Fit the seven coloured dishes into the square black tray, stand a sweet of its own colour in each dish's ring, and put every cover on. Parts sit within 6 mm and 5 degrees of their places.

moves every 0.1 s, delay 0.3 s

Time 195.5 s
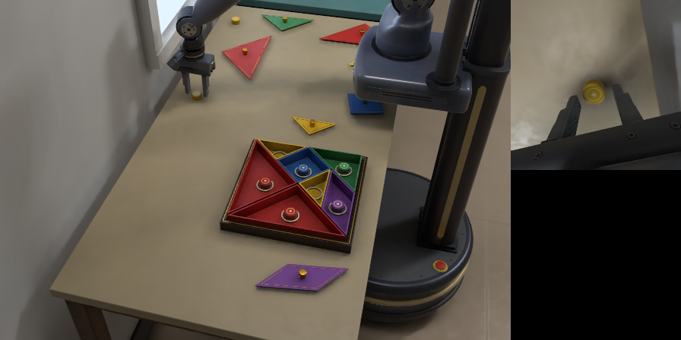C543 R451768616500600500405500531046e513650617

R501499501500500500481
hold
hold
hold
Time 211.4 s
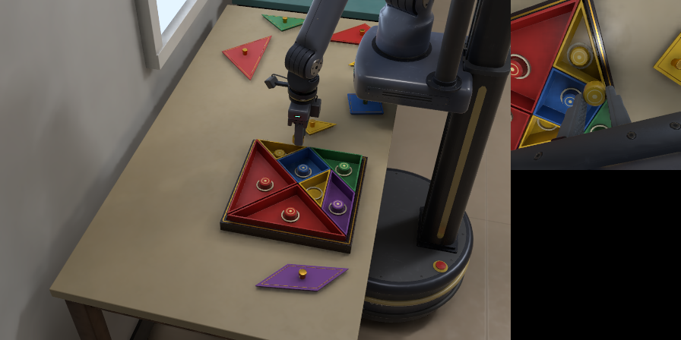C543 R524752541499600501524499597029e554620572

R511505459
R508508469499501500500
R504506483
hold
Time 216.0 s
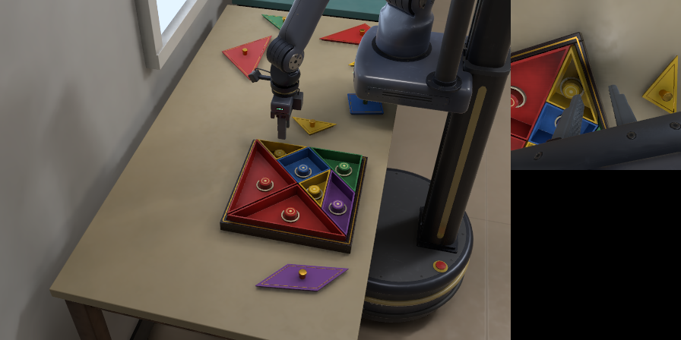C543 R513754557500600500523500597037e546621579

R497500556
R499500556500499500500
R502499556500499500500
R506499555
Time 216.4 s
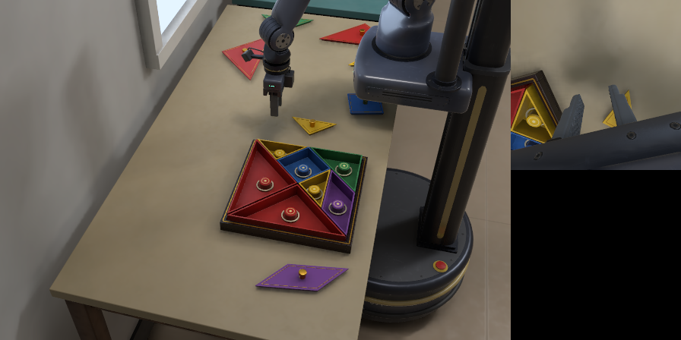C543 R509754580500600500522500598037e541619592

R509499556501499501500
R511500555
R515500554501499500500
R518500552
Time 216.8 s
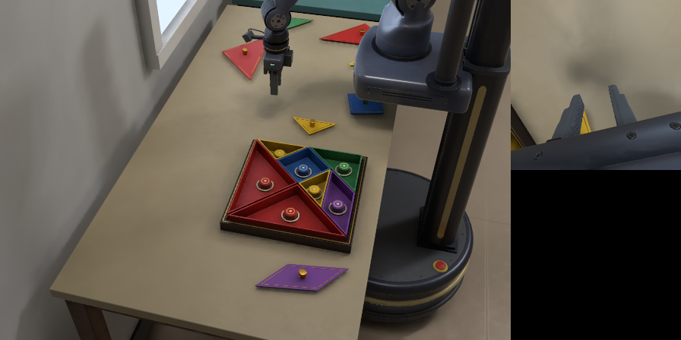C543 R509754605500600500521500598037e539617607

R521499551501499500500
R524499550
R527499549500499500500
R529500548
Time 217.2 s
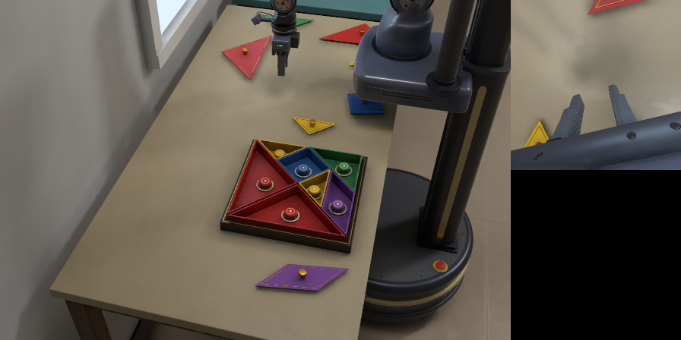C543 R516755628500600500520500598037e540615623

R532500546501499500500
R534500544
R536500542
R538500541500499499500
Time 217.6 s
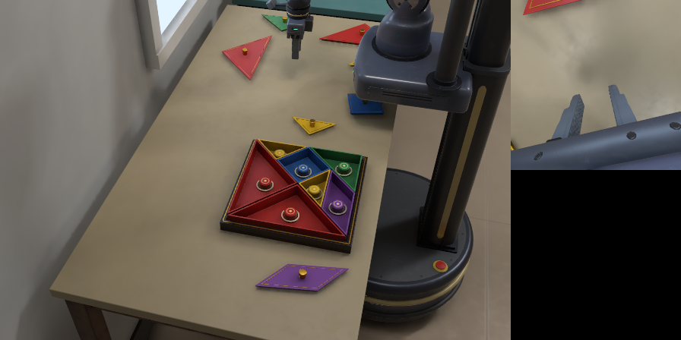C543 R527754649499600500518501598037e546614639

R539499539
R541499538501499500500
R542500536501499500500
R544500535
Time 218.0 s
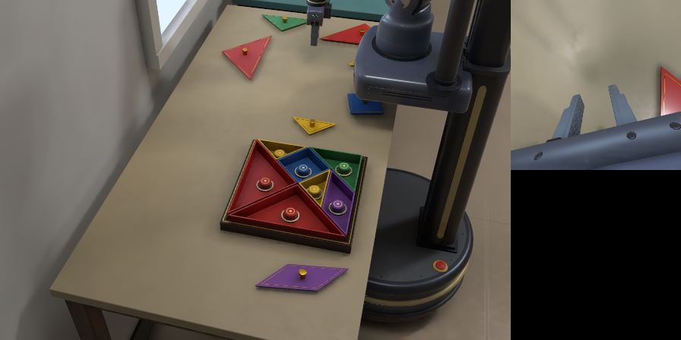C543 R543754668500600499517501599037e556613653

R545500534
R545500532501499499500
R546502531
R541506527
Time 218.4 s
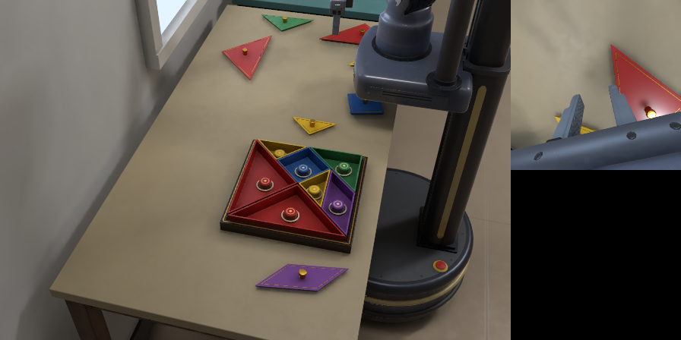C543 R561754683499600500516500599037e569613664

R533511521
R521511514500499500500
R510506506
hold
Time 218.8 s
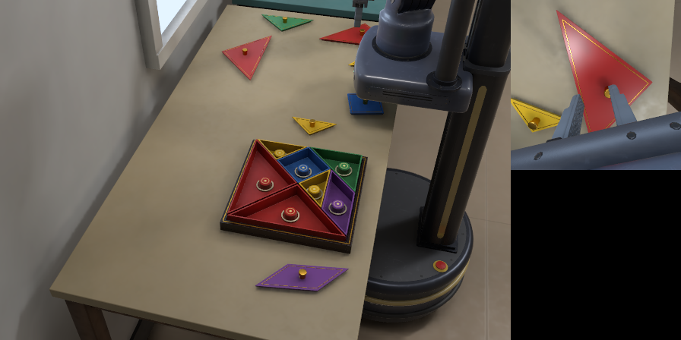C543 R579756696499600500515500599037e583615673

hold
hold
hold
hold
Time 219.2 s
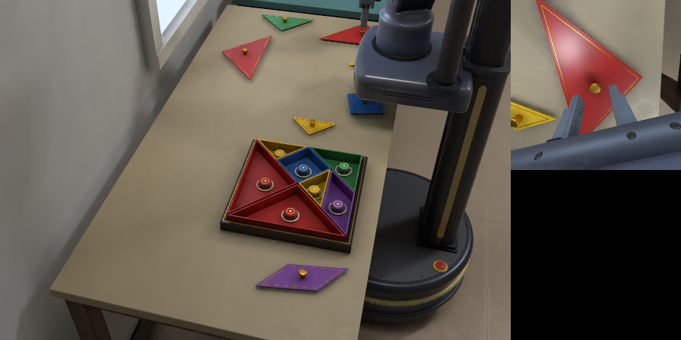C543 R583759698499600500514500599037e587618677

R499500498
hold
hold
hold
R500509500
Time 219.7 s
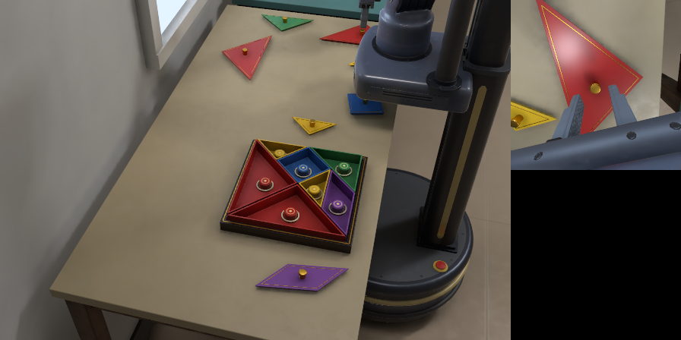C543 R583759698499600500514500599037e587618677

R500517501
R500518501
R500515500
R500511499
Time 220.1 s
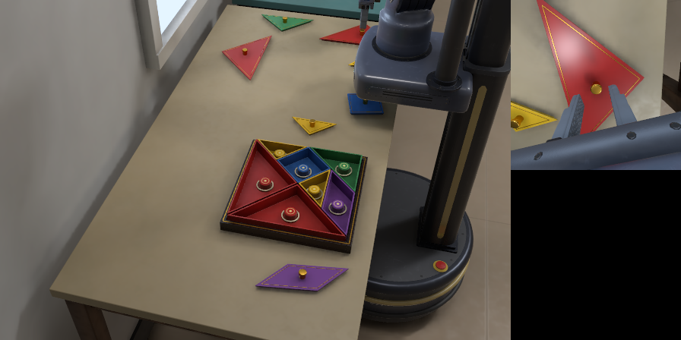C543 R583760698499600500514500599037e587619678

R500507499
R500503500
hold
hold
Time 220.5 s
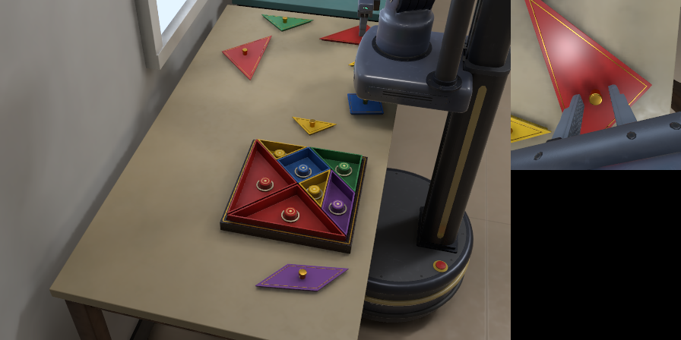C543 R583767698499600500514500599037e586625684

R500500499500500500463
hold
hold
R500499500
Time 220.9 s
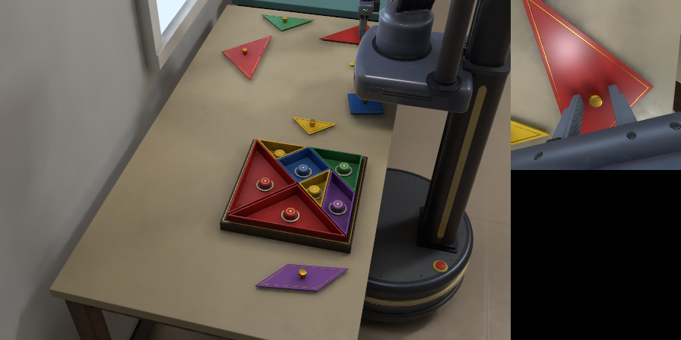C543 R583768698499600500514500599037e586626684

hold
hold
hold
hold
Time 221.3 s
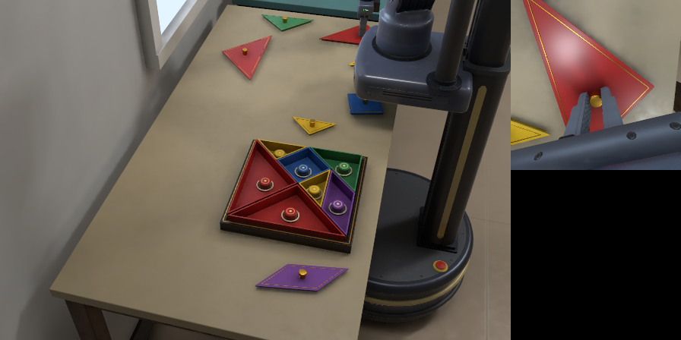C543 R583768698499600500514500599017e586626684

R500494499
R499486499
R494470497
R487459494
R473462488
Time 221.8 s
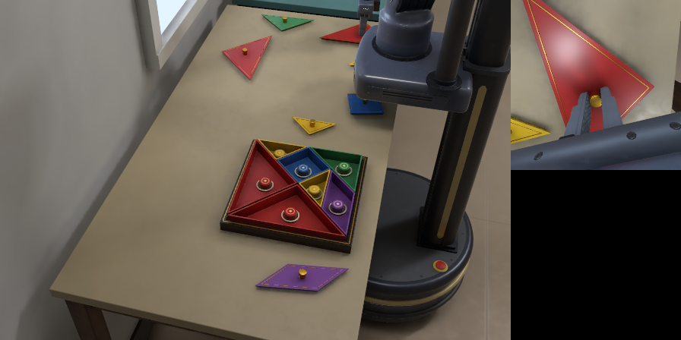C543 R583766698499600500514500599017e586625684

R460473483
R452486479500500500500
R450494477
R451499476
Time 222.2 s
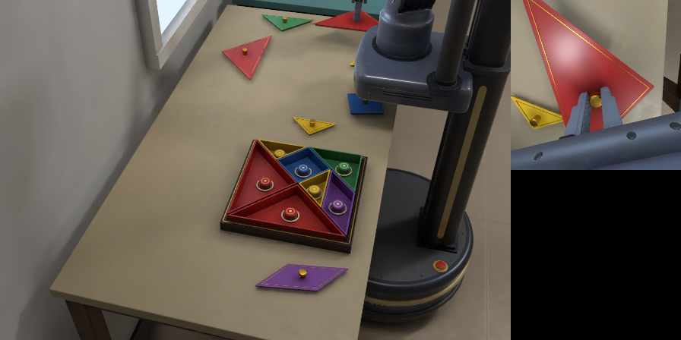C543 R575751695500600500514500599017e584613670

R451500475
R451500473
R452500472
R453501471
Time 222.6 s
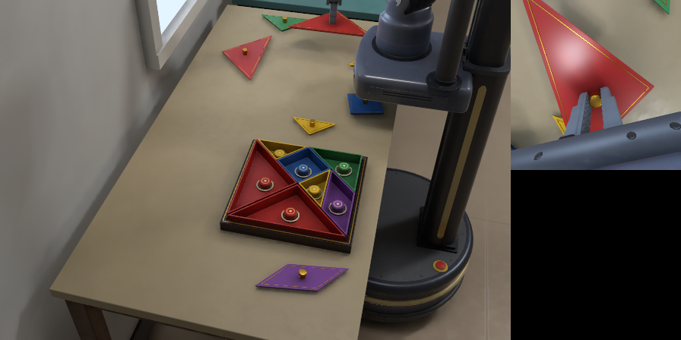C543 R553749684500600501514499599017e571610661

R454501469
R455500467
R456500466
R457500465
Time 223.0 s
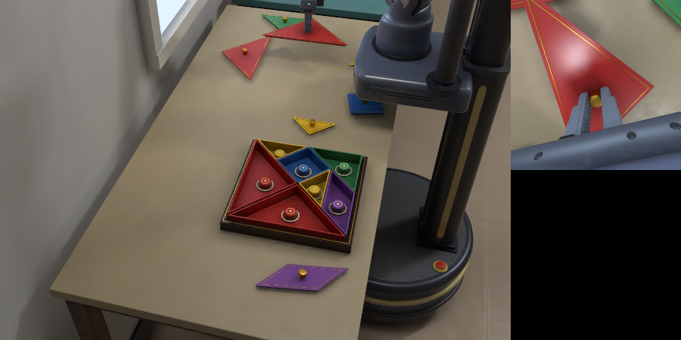C543 R533749672500600501514499599017e559611652

R459500463
R461500461
R463500459
R465501457
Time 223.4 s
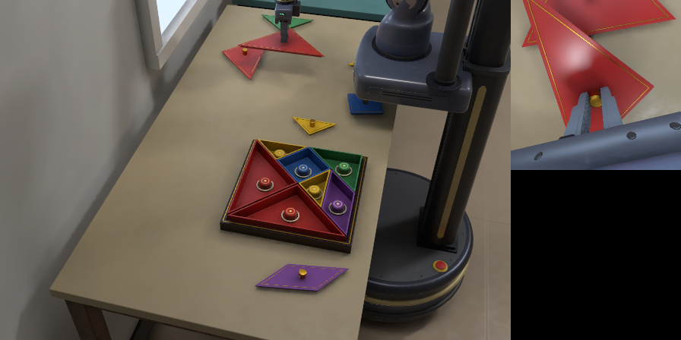C543 R514749657500600501514499599017e549613642

R468500455
R471500453
R474500453499499500500
R478500451
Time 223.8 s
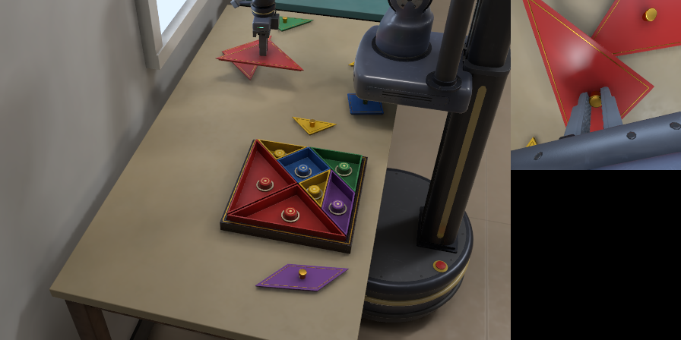C543 R499749638500600501514499599017e541616631

R481500450
R484499448
R487499447
R492499447
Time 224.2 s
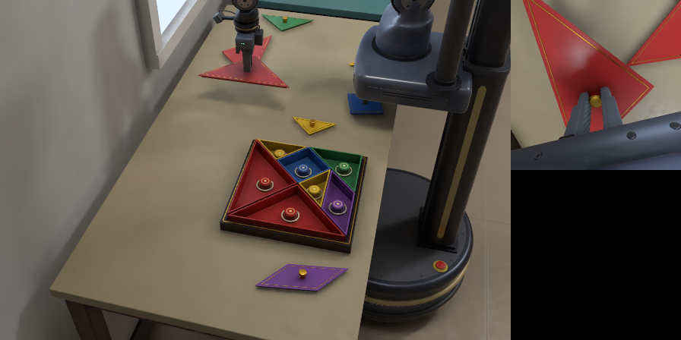C543 R488749617500600500513500599017e535619619

R495499446
R498499446
R500499446
R504499446
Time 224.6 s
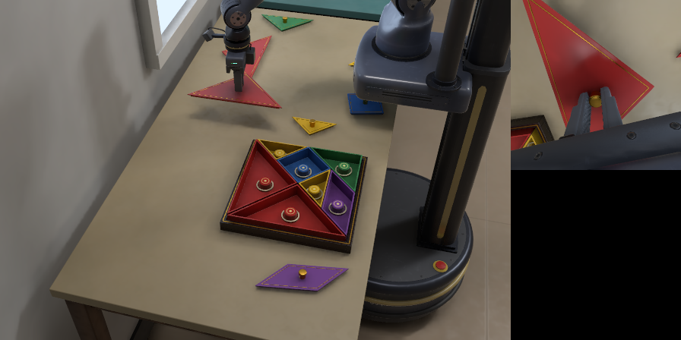C543 R484749593500600500513500599017e533622606

R507499446
R510499447
R512499447
R514499447
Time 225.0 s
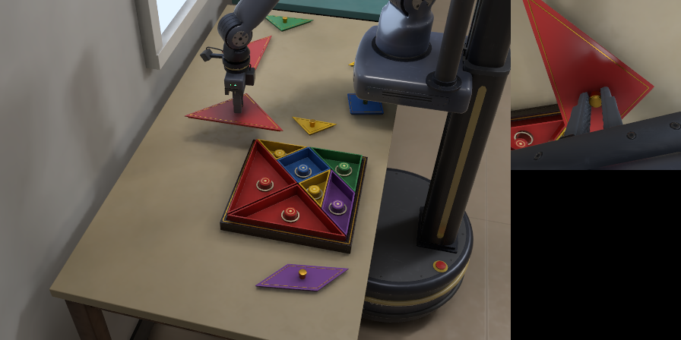C543 R484749569500600500513500599017e534625592

R515498449
R518499449
R520499449
R521499450
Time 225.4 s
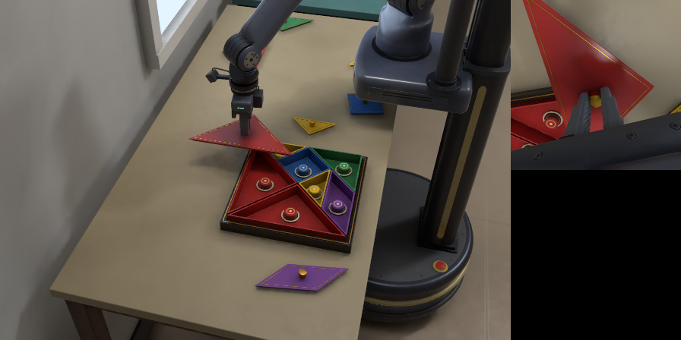C543 R490749546500600500513500599017e538628580

R522499451500499500500
R523498451
R524499452
R525500453499500500500
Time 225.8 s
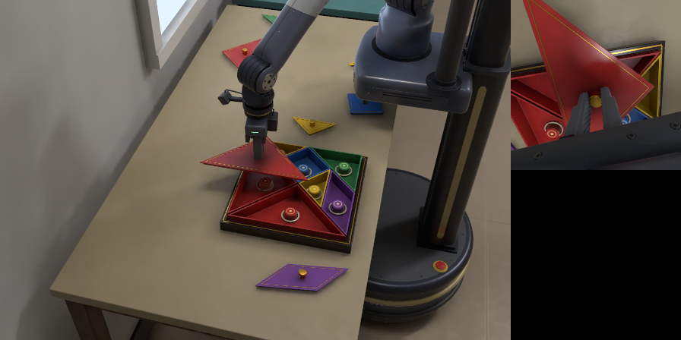C543 R499749524500600500513500599017e543632568

R525502455
R522505461
R518508471
R510505485
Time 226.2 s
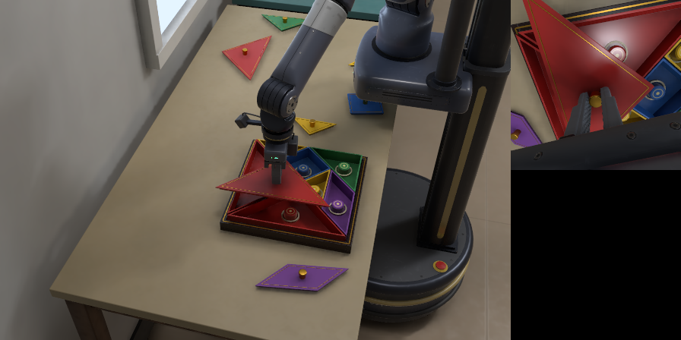C543 R509749503500600500513500599017e549637557

R503501496
hold
hold
hold
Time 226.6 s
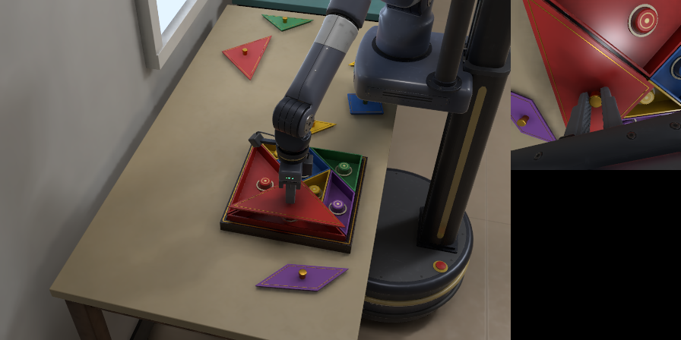C543 R516752492500600500513500599017e553643550

hold
R501498502
hold
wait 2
R501507501
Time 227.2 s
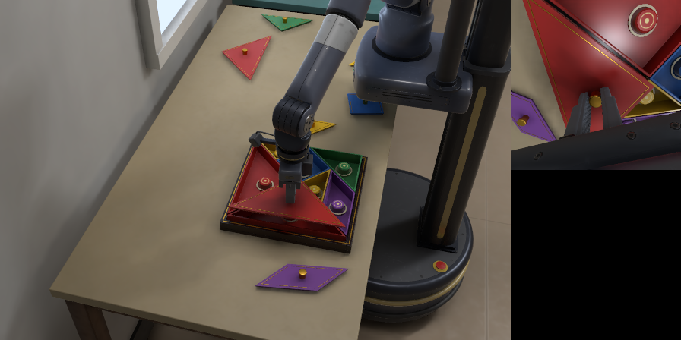C543 R516752493500600500513500599017e553643550

R501515501
R500514501
R500509501
R500505501
R501503501
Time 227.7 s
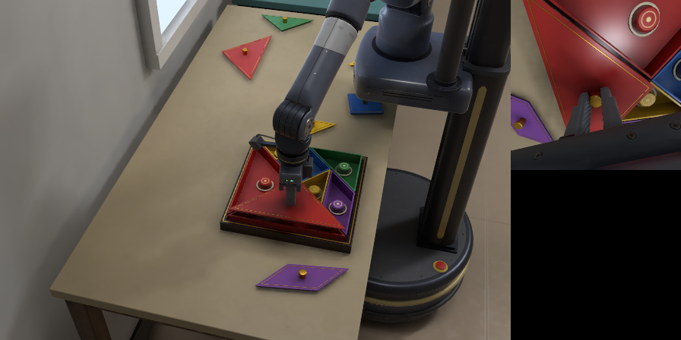C543 R516755493500600500513500599017e552645549

hold
hold
R500500501501500500510
R500500501501500500508
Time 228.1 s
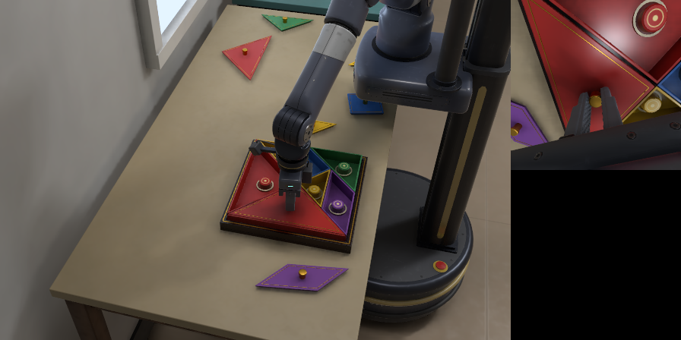C543 R516759493500600500513500599017e552647549

hold
hold
R501494501
R501484501
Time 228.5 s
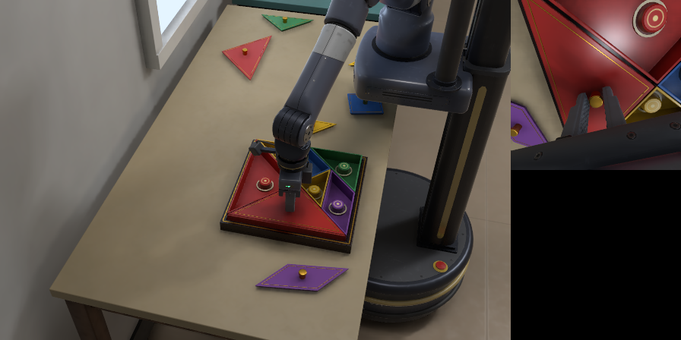C543 R516759493500600500513500599025e552647548

R499478512500497500500
R496479531500491500500
R493484546500487500511
R492491553500486500500
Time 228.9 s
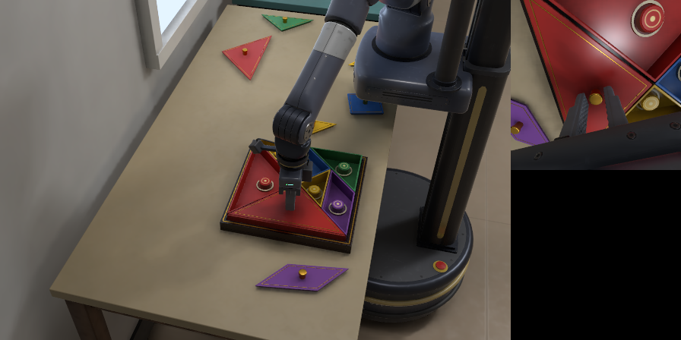C543 R516756493500600501513499599025e552645549

R492497555500485500500
R492499555500485500500
R492499555500485500500
R493499555500485500500
